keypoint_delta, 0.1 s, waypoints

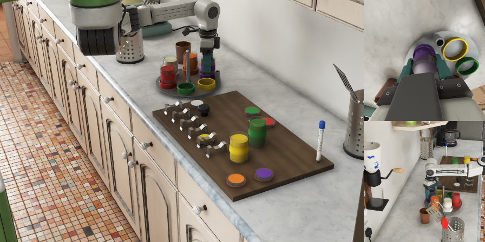R 75 865 1979, 0 100 0, -16 0 -99, 56. Base. Camera 1824, -2 49 87, 100 3 0

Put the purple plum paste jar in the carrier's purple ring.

R500502501501500512497500486 B500500500
